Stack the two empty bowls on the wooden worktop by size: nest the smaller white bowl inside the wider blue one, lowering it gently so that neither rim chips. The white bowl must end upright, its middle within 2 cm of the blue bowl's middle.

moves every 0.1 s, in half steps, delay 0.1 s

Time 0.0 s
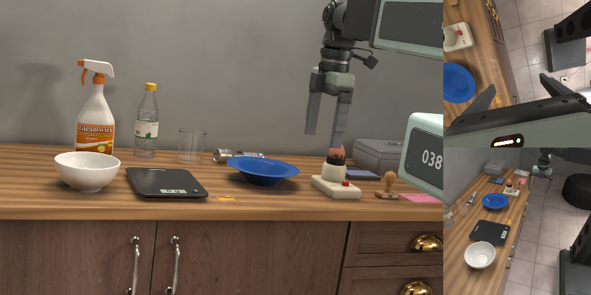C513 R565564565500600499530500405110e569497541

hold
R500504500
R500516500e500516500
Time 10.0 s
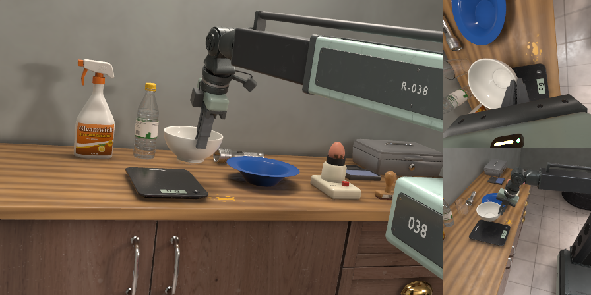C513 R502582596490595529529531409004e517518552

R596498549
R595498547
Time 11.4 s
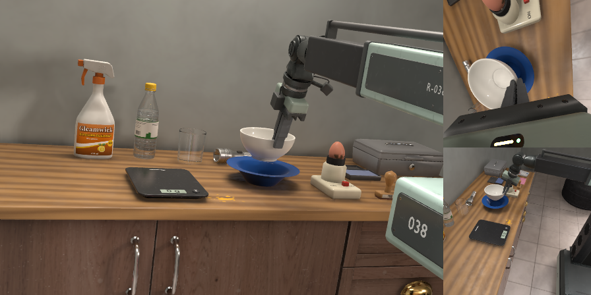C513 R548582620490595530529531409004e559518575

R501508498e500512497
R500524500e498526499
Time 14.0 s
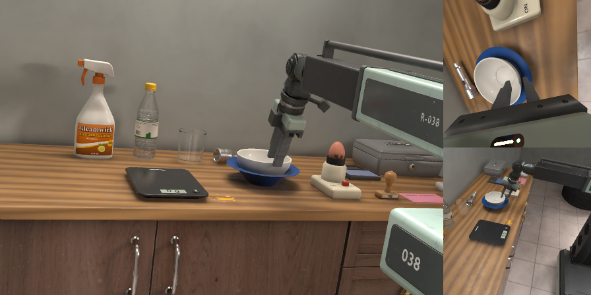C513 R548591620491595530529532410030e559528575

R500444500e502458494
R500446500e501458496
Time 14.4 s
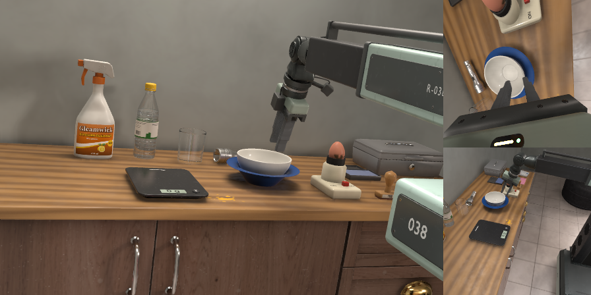C513 R548580620490594531529533410030e559518574

R498458499e498458506
R500474500e498472506
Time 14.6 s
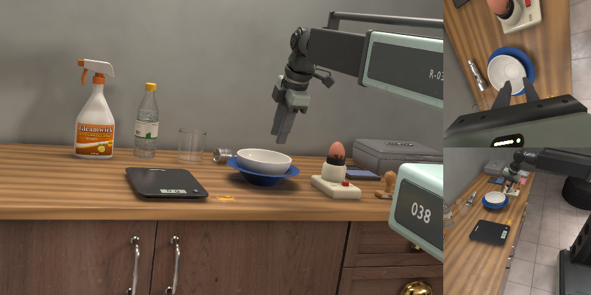C513 R548576620490595531529532410030e559513574

hold
hold
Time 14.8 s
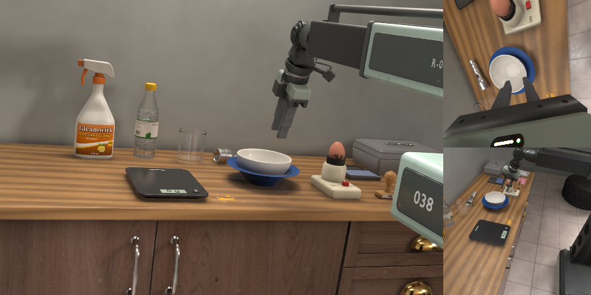C513 R548573620491595530529531409030e558510575

hold
hold
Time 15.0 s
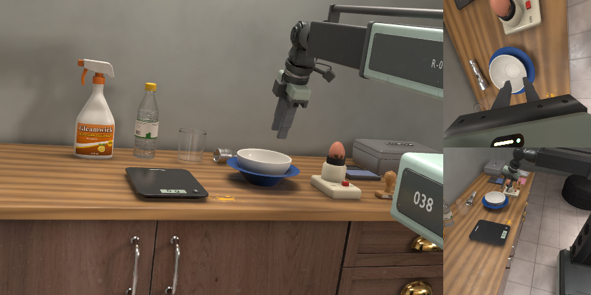C513 R548574620491595530529531409030e559510575

hold
hold
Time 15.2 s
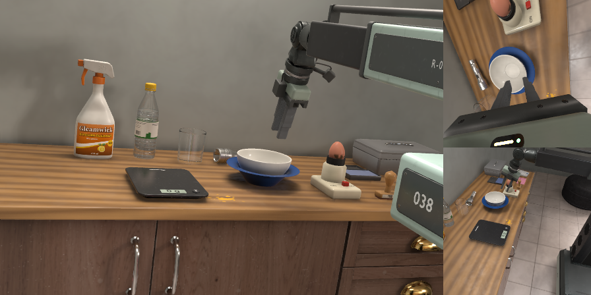C513 R548574620491595530529531409030e559510575

hold
hold
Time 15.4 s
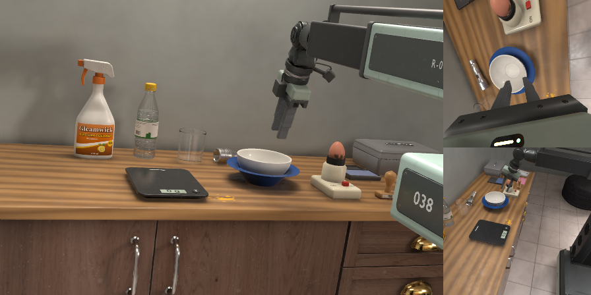C513 R548574620491595530529531409030e559510575

hold
hold
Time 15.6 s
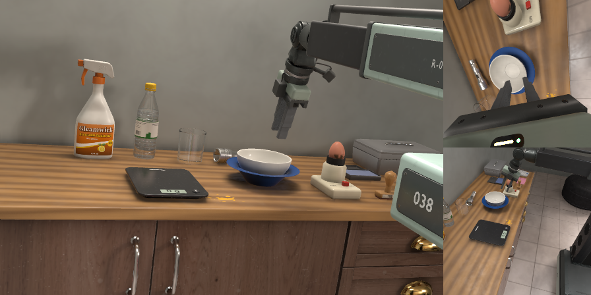C513 R548574620491595530529531409030e559510575

done
